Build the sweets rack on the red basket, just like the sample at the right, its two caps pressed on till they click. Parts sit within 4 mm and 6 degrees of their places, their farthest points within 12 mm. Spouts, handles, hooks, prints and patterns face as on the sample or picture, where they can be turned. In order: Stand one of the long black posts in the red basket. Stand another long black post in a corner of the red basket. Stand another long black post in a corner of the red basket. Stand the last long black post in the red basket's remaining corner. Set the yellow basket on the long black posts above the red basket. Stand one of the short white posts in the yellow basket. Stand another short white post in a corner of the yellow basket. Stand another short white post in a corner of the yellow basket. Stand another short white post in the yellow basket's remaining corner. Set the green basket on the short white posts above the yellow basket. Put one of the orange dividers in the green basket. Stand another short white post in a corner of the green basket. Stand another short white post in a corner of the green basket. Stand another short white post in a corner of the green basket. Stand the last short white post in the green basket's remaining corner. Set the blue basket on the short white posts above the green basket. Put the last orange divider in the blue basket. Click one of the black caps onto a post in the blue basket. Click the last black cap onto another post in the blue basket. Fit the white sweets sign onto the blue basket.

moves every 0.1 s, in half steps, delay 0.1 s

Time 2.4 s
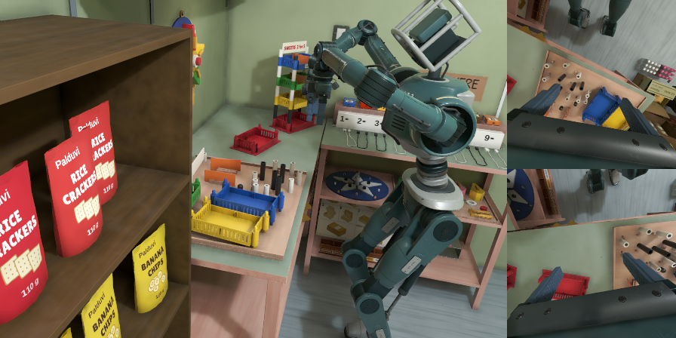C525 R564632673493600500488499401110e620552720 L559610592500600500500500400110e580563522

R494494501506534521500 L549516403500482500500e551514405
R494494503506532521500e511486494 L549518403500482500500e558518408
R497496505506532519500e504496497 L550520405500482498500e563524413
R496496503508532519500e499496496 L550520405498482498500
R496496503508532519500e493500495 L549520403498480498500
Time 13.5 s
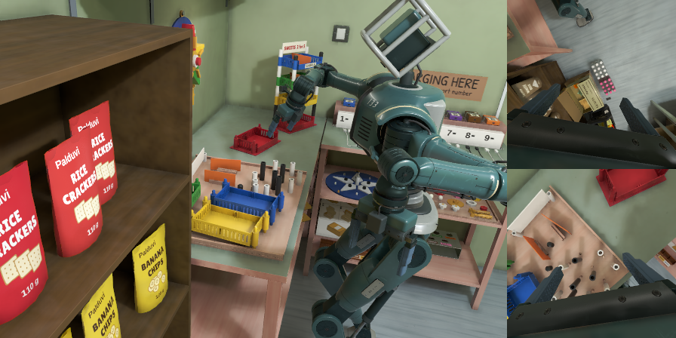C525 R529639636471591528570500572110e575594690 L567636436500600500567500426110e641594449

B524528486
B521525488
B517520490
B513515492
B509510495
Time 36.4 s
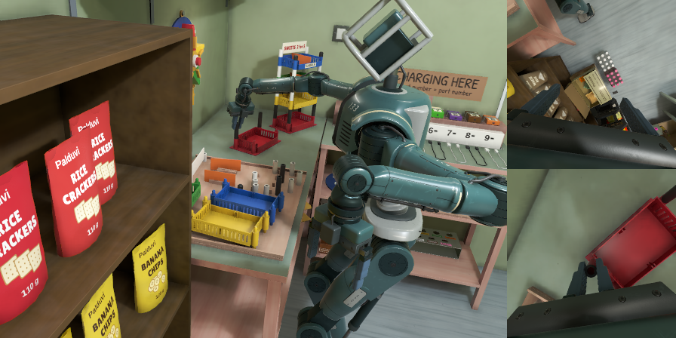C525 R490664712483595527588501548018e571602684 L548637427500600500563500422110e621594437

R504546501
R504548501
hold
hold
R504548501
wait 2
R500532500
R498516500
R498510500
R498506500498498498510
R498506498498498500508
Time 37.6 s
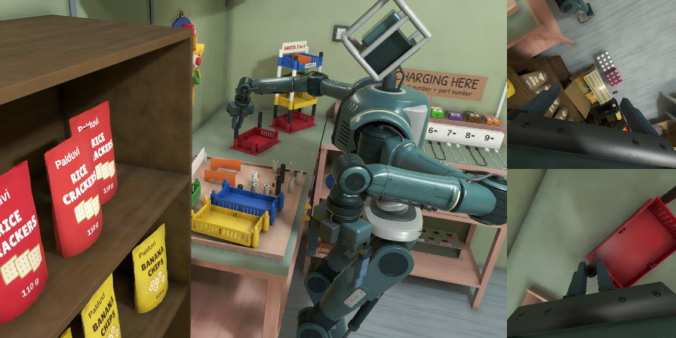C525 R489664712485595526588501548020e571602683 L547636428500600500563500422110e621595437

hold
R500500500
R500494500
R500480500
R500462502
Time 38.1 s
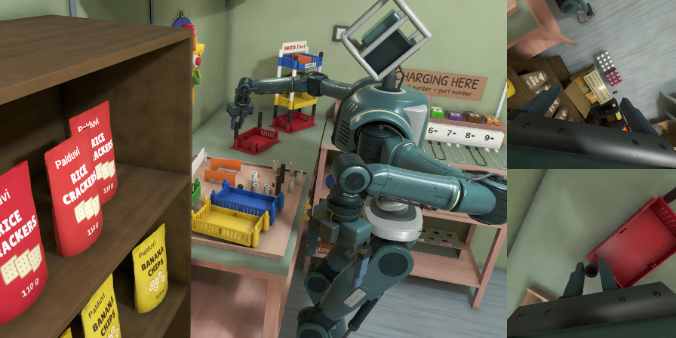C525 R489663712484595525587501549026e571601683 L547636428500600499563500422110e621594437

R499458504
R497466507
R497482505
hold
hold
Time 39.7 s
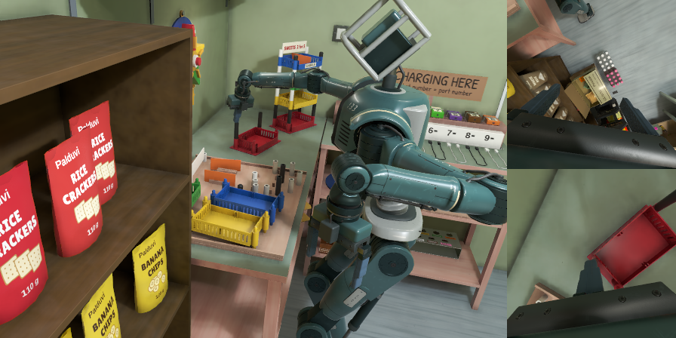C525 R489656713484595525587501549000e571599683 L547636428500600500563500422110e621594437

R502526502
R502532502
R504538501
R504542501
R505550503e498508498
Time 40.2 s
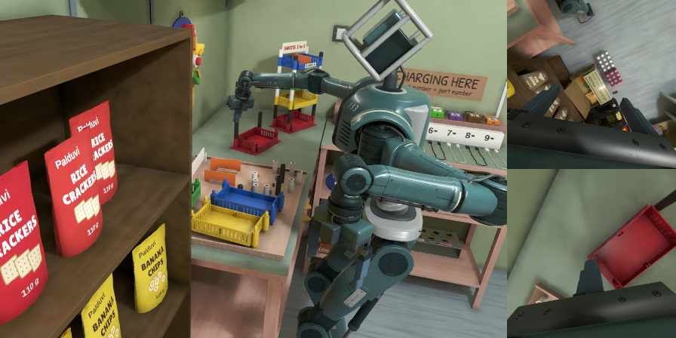C525 R489657713483595526587502549000e571600684 L548637427500600500563500422110e621594437

R505554503
R505556503
hold
hold
R503556506
hold
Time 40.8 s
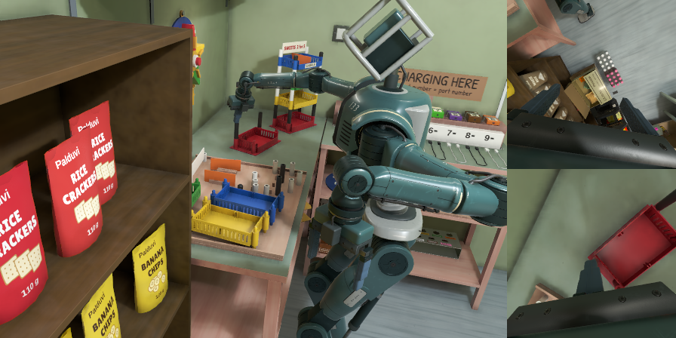C525 R489657713482595527587503549000e571599684 L548637427500600500563500422110e621594437

R503556506
R503556506
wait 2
R501536504
R498518502
R498512502
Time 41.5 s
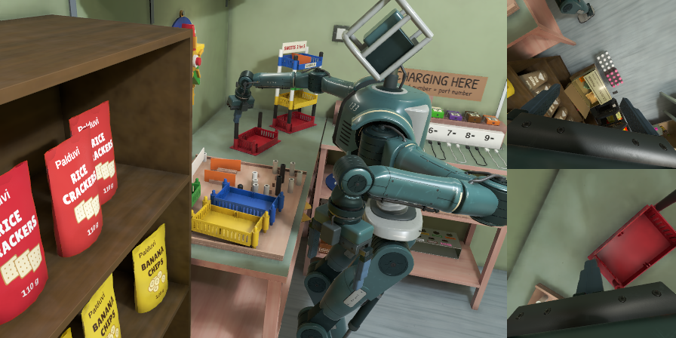C525 R489657713484595526587502549000e570598683 L548636427500600500563500422110e621594437

R500506498
R504490491500502498500
R512476477
R531474447498504498500
R548484418496506499500
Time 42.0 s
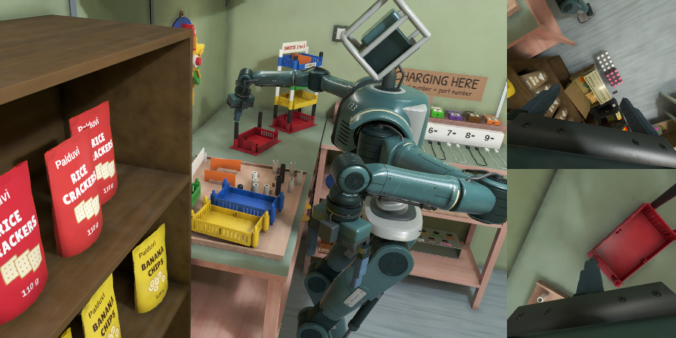C525 R491653708486596525588501547000e574596685 L547636428500600499563500422110e621594437

R557500402493508497500
R558510398493510495534
R558512398493512495500
R560512397493512495500
R561512399493512495500
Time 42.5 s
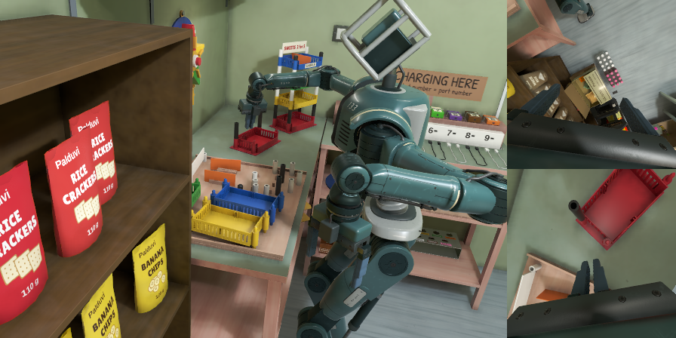C525 R505653684490597522592501540013e583596689 L547636428500600500563500422110e621594437

R561512399493510495500
R560512395493510497500
R558510396493512497500e498500500
R558510396493512497500e487496496
R560512395493510495500
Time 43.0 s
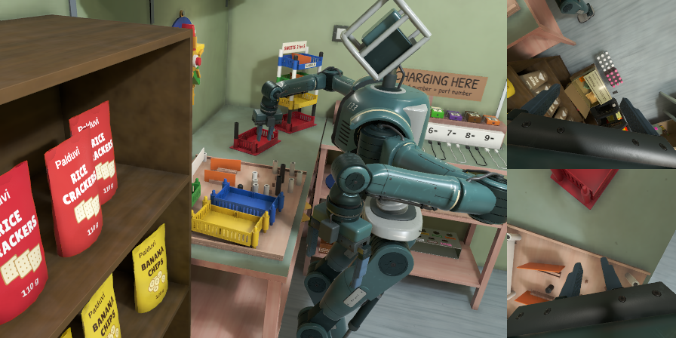C525 R522656655494598517595500530034e585597690 L547636428500600499563500422110e621594437

R558512398493510497500
R557514402493510497500
R547514416495508497500
R540516430
R526516452496502499500
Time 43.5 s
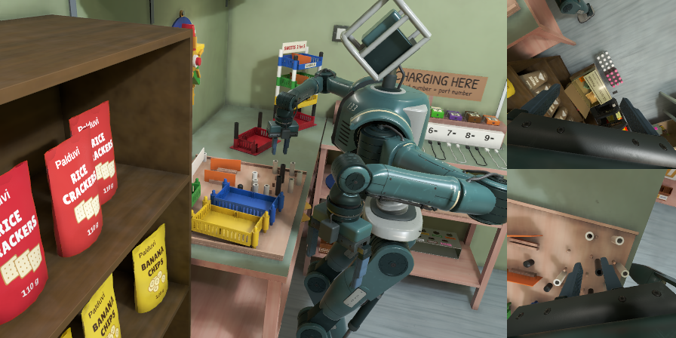C525 R535660631497599514597499523034e577599687 L547636428500600499563500422110e621594437

R517518470
R508512486
hold
hold
hold
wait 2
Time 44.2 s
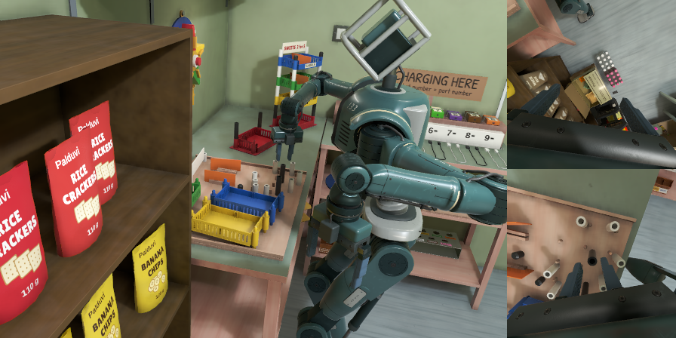C525 R538662627498599512597499523034e575601686 L547636428500600500563500422110e621594437

hold
R500520502503502504500
R500538502507502507500
R500546500
R500542500
R500536500
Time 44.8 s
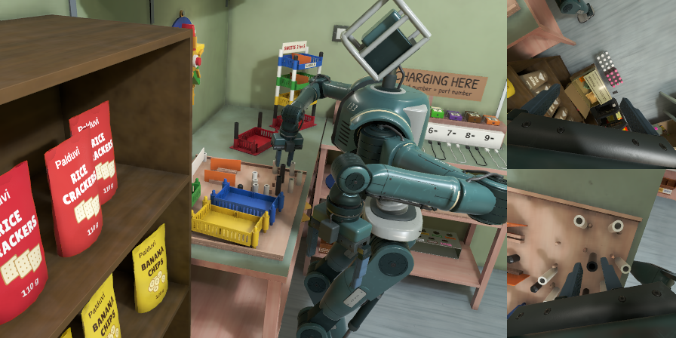C525 R538671628495599515598501522034e574605685 L547636428500600500563500422110e621594437

R500526500
R500514500
hold
hold
R500500500500500500473
hold
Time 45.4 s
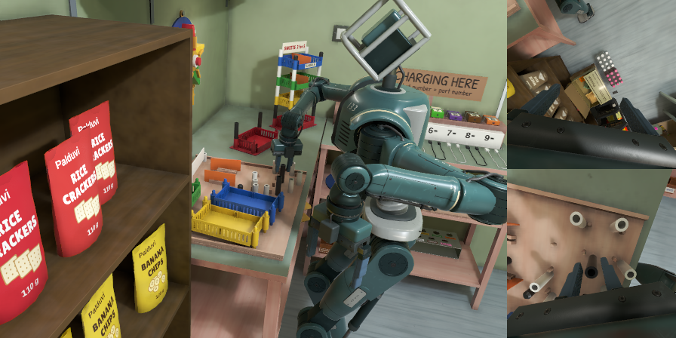C525 R538674628495599515598502522034e574607685 L547636428500600500563500422110e621594437

hold
hold
hold
hold
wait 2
R500476500e498482500
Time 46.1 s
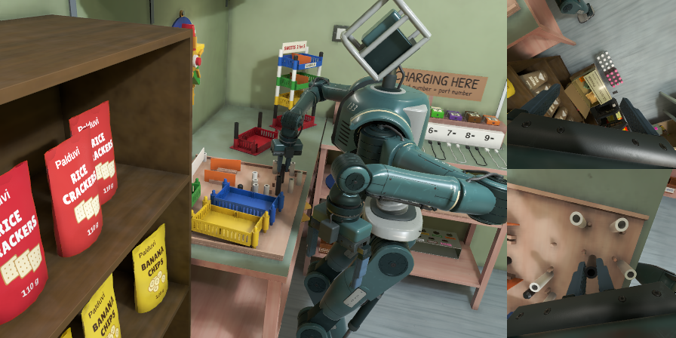C525 R538674628495599515598502522019e574607685 L547636428500600500563500422110e621594437

R498450502
R495424515500502500500
R489412530500504500500
R480422559500506500500
R473446584500508500500
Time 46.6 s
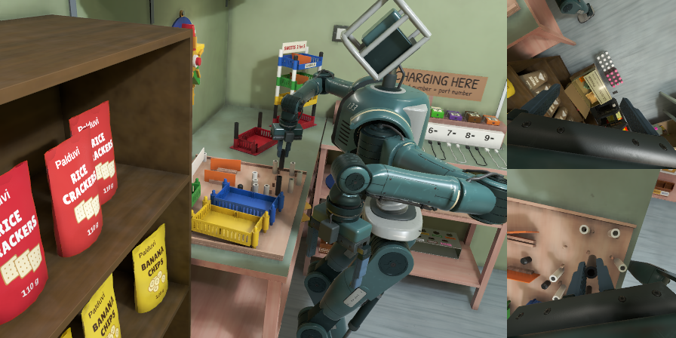C525 R536658632495599515598502520019e577600687 L547636428500600500563500422110e621594437

R466472602500508500500
R464490611500506500500
R464500611502506500500
R466502610502508500500
R468502610500508500500e526496507
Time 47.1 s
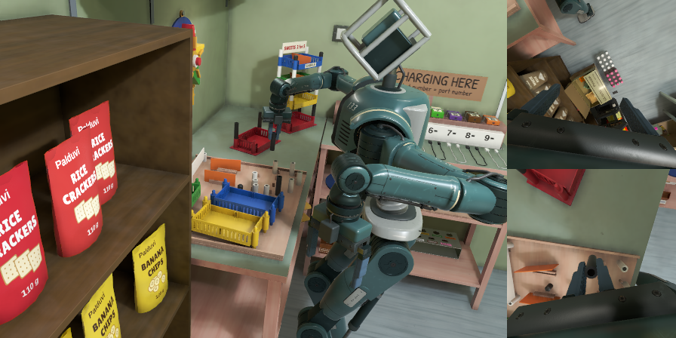C525 R526653662497599515599501513019e593597692 L547636428500600500563500422110e621594437

R472502613500508500500e521494506
R480500613502506502500e519496503
R489500614504506501500e517498503
R501500614504508499500
R509500612502508500500
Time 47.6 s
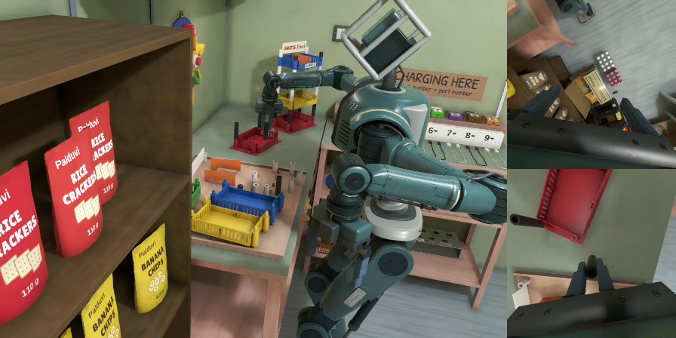C525 R522653692498599516600501506019e598596693 L547636428500600500563500422110e621594437

R519502612500506502500
R529502613500506502500
R535502610502508500500
R537500609502508500500
R538500607500506500500
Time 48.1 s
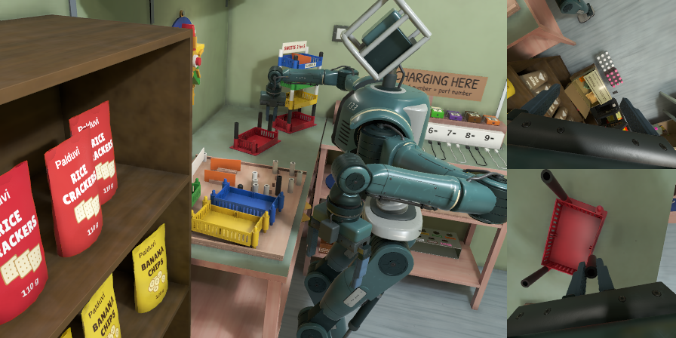C525 R530653721499599517600501500019e603597693 L547636428500600500563500422110e621594437

R540502604500506500500
R533508591
R523512571502502500500
R514518544502502500500
R506520521
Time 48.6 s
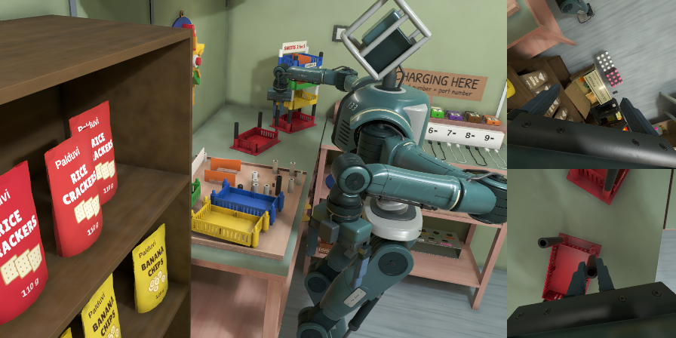C525 R538656743499599516600501496019e601598693 L547636428500600500563500422110e621594437

R501514506
R500506502
hold
hold
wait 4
R502504498
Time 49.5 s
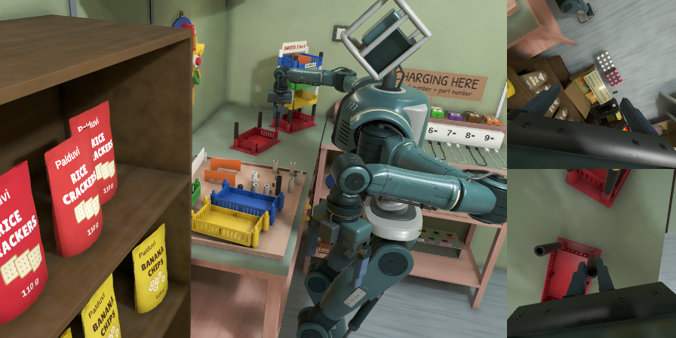C525 R538658744499599517600501496019e601598693 L547636428500600500563500422110e621594437

R502508498
R500510500
R500510500
R500510500
R500510500
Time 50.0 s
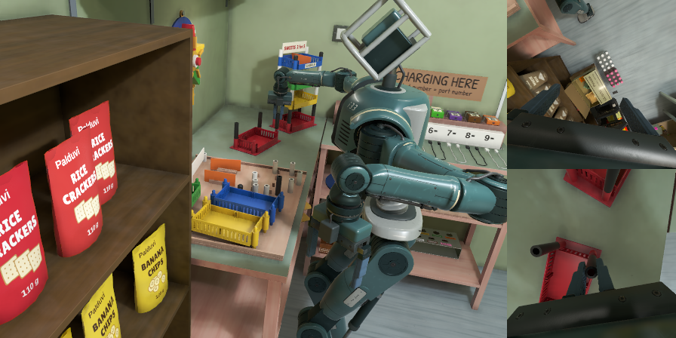C525 R538660743500599517600501496019e601599693 L547636428500600500563500422110e621594437

R500510500
R500510500
R500512500
R500514500
R502514500
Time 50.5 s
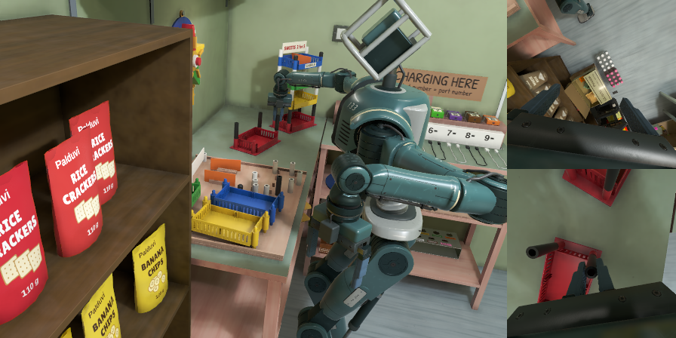C525 R538662743499599517600501496019e601599693 L547636428500600500563500422110e621594437

R502512500
hold
hold
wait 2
R500502500500498500510
R500502500500498500508
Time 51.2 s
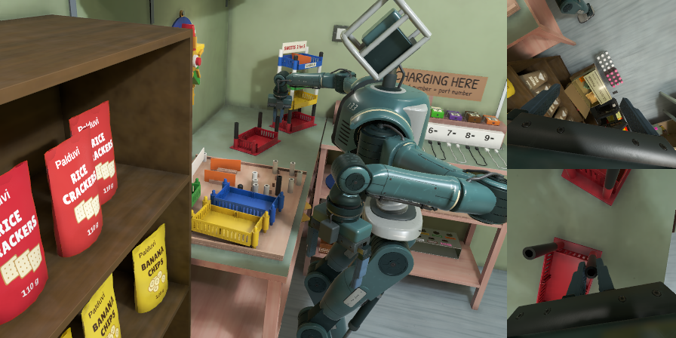C525 R538663743499598517600502496022e601600693 L547636428500600500563500422110e621594437

hold
hold
R500496500
R500480500
R500462500
R501460506
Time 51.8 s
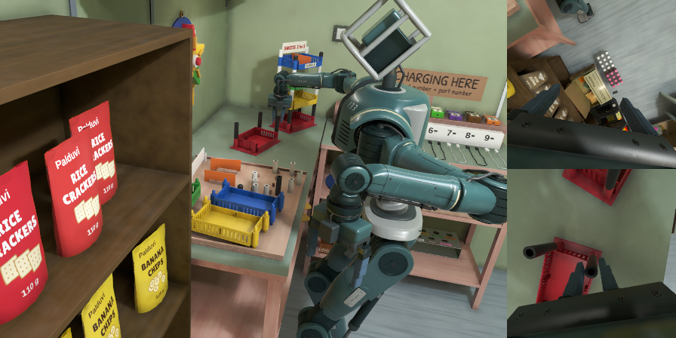C525 R538662743499599517600501497027e601599693 L547636428500600499563500422110e621594437

R502470510
R499484508
Re492490499
hold
R500500500500502500473
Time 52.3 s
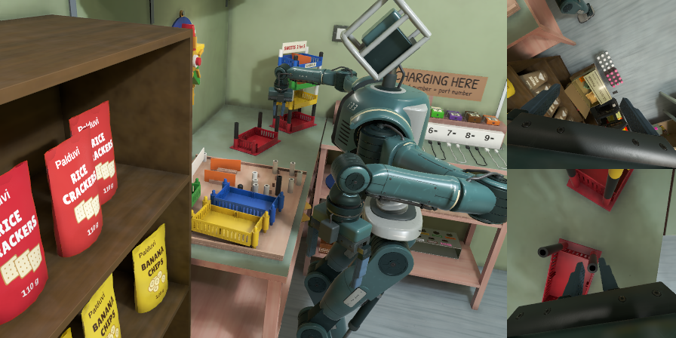C525 R538656745499599517600501497027e601598693 L547636428500600500563500422110e621594437

hold
hold
hold
hold
hold
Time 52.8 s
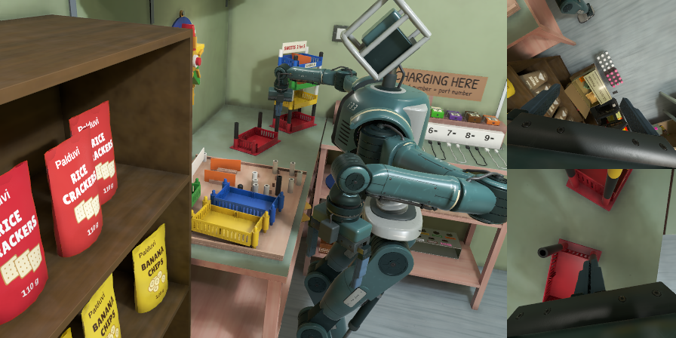C525 R538656745499599517600502496000e601598693 L547636428500600500563500422110e621594437

hold
R500506500
R500510500
R500514500
R500516500
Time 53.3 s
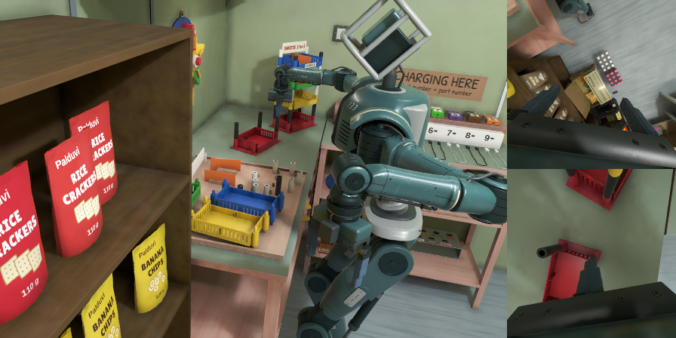C525 R538657745499598517600502496000e601598693 L547636428500600500563500422110e621594437

R502520502
R502526502
R502530502
R504536501
R504542501
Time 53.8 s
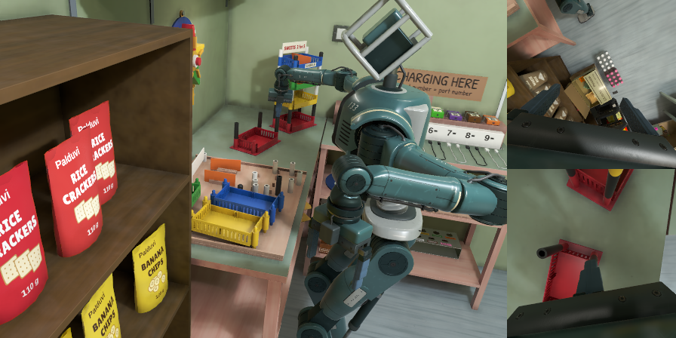C525 R538657745498598518600503496000e601598693 L548637427500600500563500422110e621594437

R506546501
R506548501
hold
hold
R505548503
R501548504
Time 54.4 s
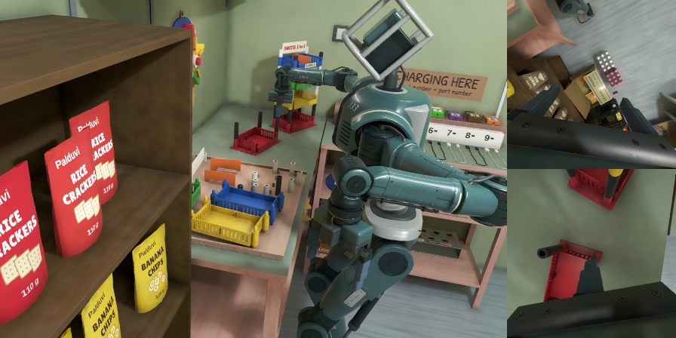C525 R538657745497598519600504496000e601598693 L548637427500600500563500422110e621594437

hold
hold
R501548506
R499548508
hold
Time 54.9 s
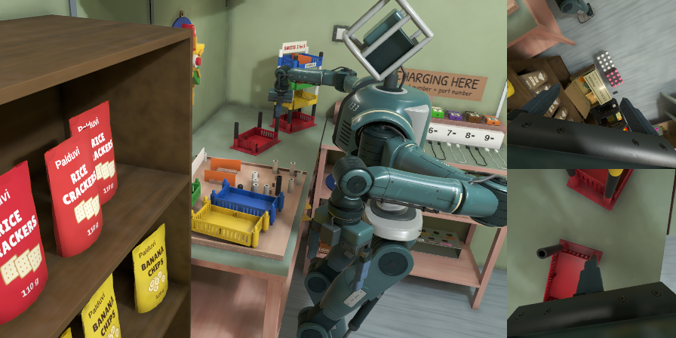C525 R538657745498598518600503496000e600598693 L548637427500600500563500422110e621594437

hold
hold
R501528504
R500510502
R498502502
R500496500
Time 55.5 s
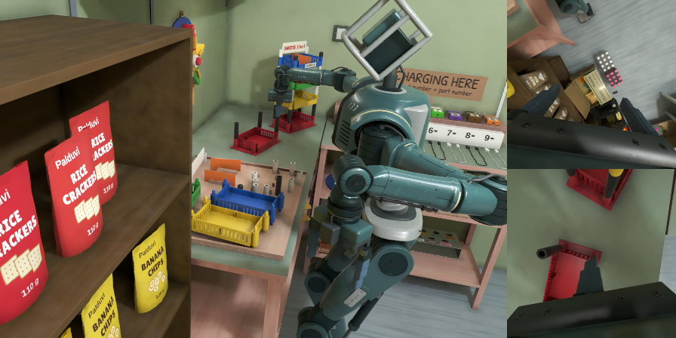C525 R538657745499599517600502496000e600598693 L547636428500600500563500422110e621594437

R497482493500496500500
R492470479500494500500
R482472448500492500500e519486503
R472482418498490500500e521486502 Le500496502
R467494400496488499500
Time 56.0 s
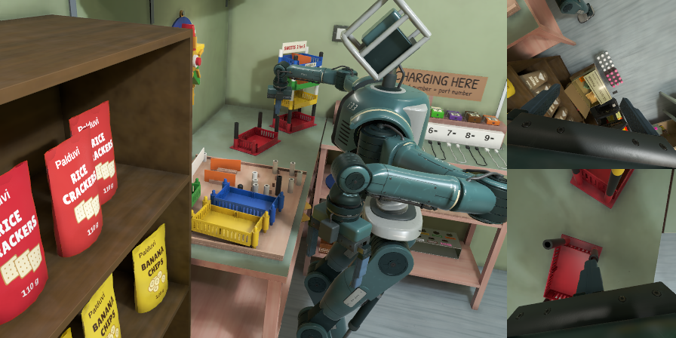C525 R535651738498599517600502501000e603596693 L547636428500600500563500422110e621593437

R466504396494484499534
R466506394496484499500
R468506396496484499500
R466508396496484499500
R466510396494482499500
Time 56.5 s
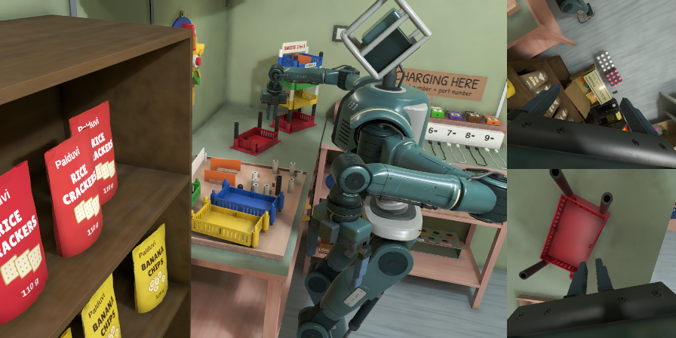C525 R527652710497599513599501515025e602596693 L547636428500600499563500422110e621594437

R468508394494482499500
R472506395496482499500e467498498
R478506394496482499500e467496496
R482508391496480499500e466500494
R492508390496480499500e468502494
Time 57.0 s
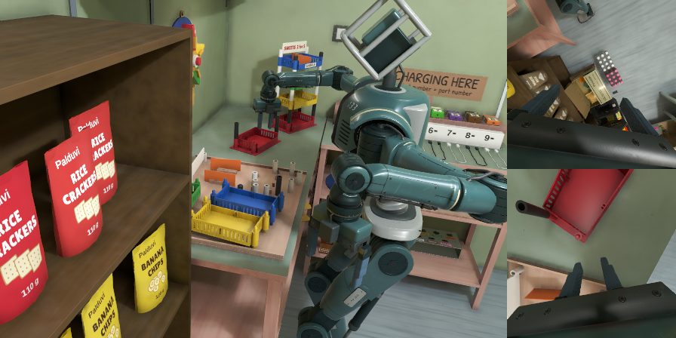C525 R519654683496600509595501531034e594596692 L547636428500600499563500422110e621594437

R500508390495480497500e466502492
R507506393495482497500e466500492
R512508392495482497500
R518506391495480497500
R523506394495480497500
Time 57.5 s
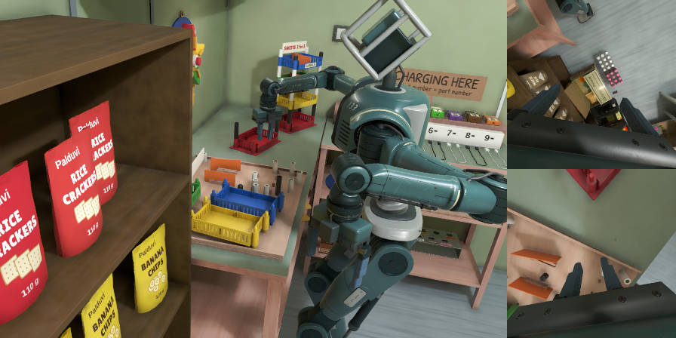C525 R520656654497600505588500547034e585597690 L547636428500600499563500422110e621594437

R523506396496482499500
R525508394498484498500
R525508394498484498500e442502474
R525508396495484497500e439502469
R523506396495484497500e434502461
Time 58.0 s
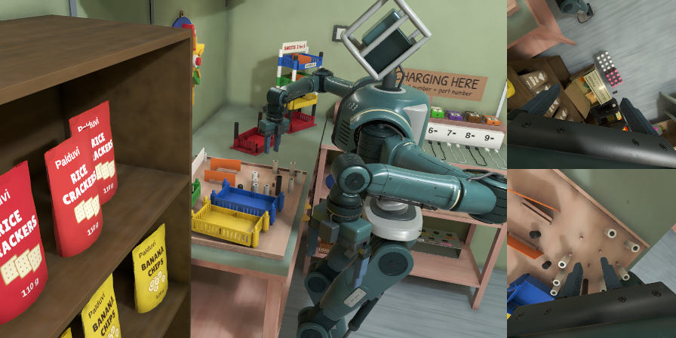C525 R527657626498600503580500560034e571598684 L547636428500600499563500422110e621594437

R524508398497486496500
R520510413498488498500
R518512432498492498500
R512514455
R507516474
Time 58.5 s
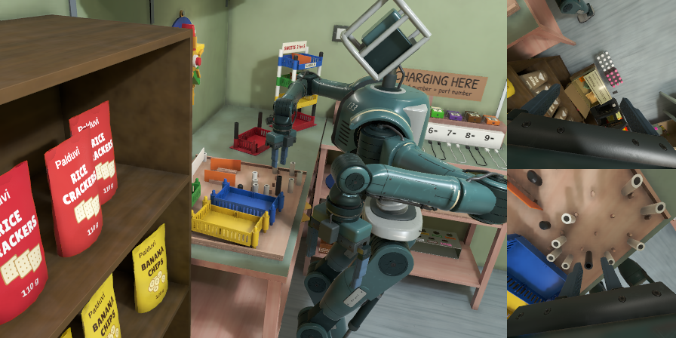C525 R532660603501600500573499568034e556601673 L547636428500600499563500422110e621594437

R502512489
R499504496500498500500
hold
R500500500
hold
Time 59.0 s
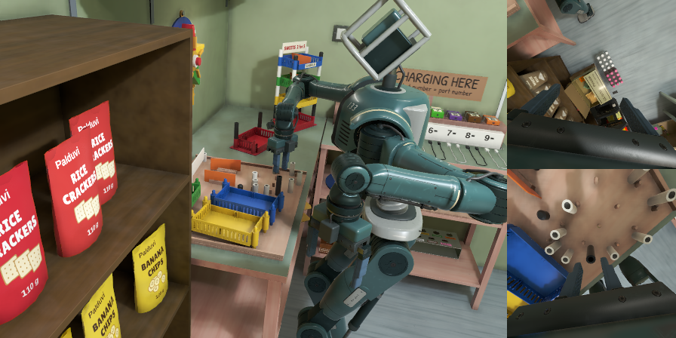C525 R533662601501600500572499569034e555601672 L547636428500600500563500422110e621594437

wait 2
R500520500498502502500
R498540498497502505500
R500548498
R500544500
R500536500
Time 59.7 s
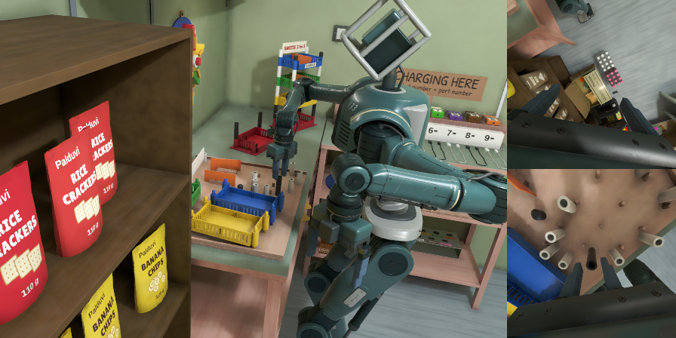C525 R533670601499600499573501568034e556606672 L547636428500600500563500422110e621594437

R500528500
R500516500
hold
hold
R502500500500500500473
hold
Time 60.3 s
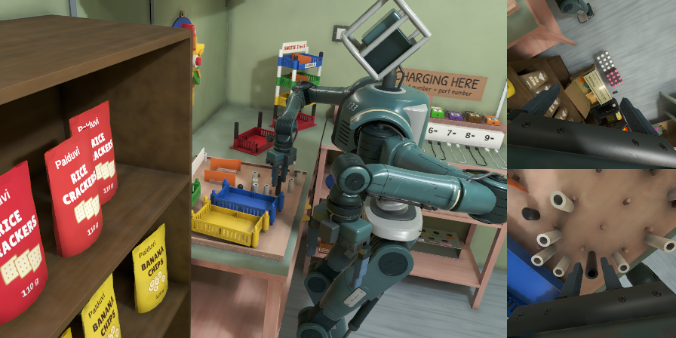C525 R533674600499600499573502568033e556609672 L547636428500600500563500422110e621594437

R500500500
hold
hold
hold
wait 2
R500478500
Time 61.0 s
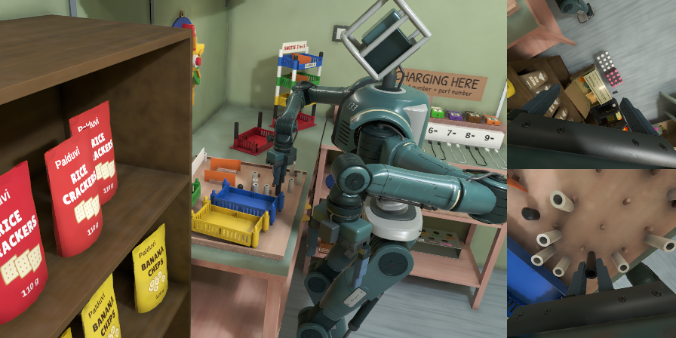C525 R533674600499600499573502568018e556609672 L547636428500600500563500422110e621594437

R499458508500498500500
R491450540500494500500
R482456577500490500500
R476466600500486500500e569464556
R475480606500484500500
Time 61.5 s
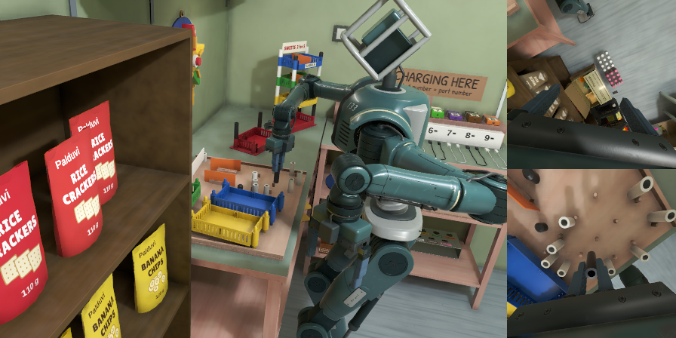C525 R530664614498600499568502573018e566601680 L547636428500600500563500422110e621594437

R475486606500484500500
R475486606502482500500
R475486608502480500500
R475486608502480500500
R475488608502480500500
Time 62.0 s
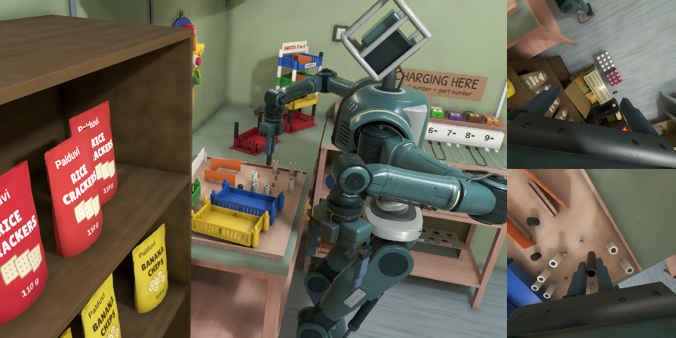C525 R523660642499600499555501583018e583598689 L547636428500600500563500422110e621594437

R475488608500480502500
R475488606500482502500e528490509
R475486608500482502500e521488506
R475486606500482500500
R475488606502482500500
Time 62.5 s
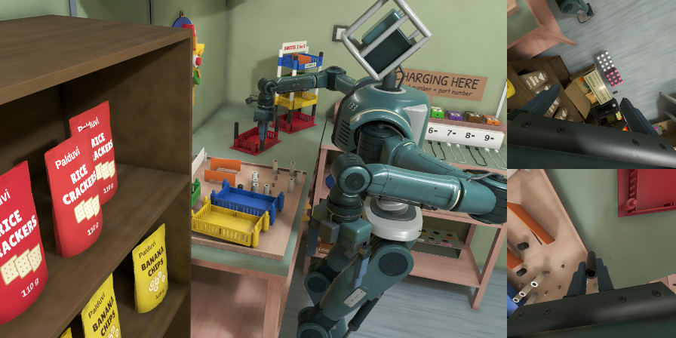C525 R517656671498600499541502591018e590596691 L547636428500600500563500422110e621594437

R473490609502482500500
R475492604502484500500
R480496589502488500500
R483500572
R488512545502496502500
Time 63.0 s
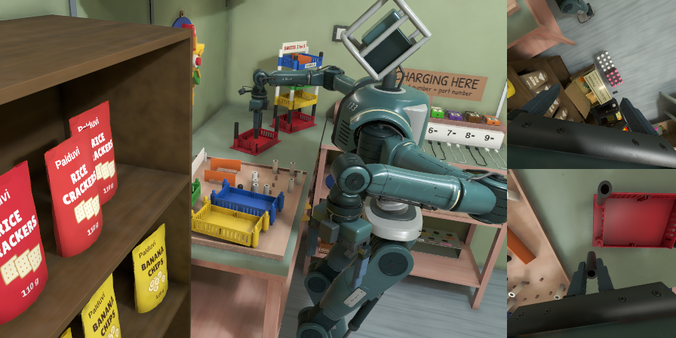C525 R511655696499600499530501595018e586597690 L547636428500600500563500422110e621594437

R494520523
R499516508
hold
hold
hold
hold
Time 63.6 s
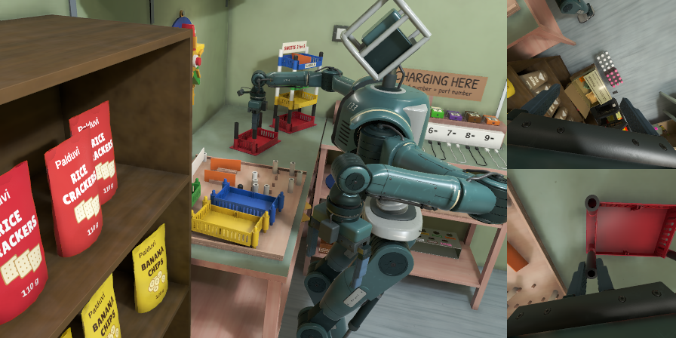C525 R510658699498600500529500596018e586598690 L547636428500600500563500422110e621594437

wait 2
R500502500
R498504498502500500500
R498508498502498500500
R500510498
R502512500
R500512500
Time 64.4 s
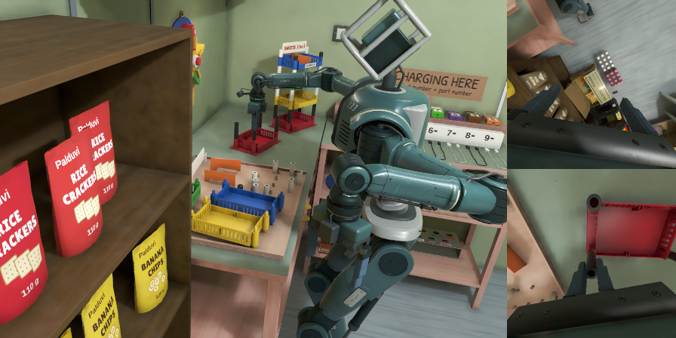C525 R510660699498600501528500596018e586598690 L547636428500600500563500422110e621594437

R500512500
R500512500
R502512500
R502514500
R502514500
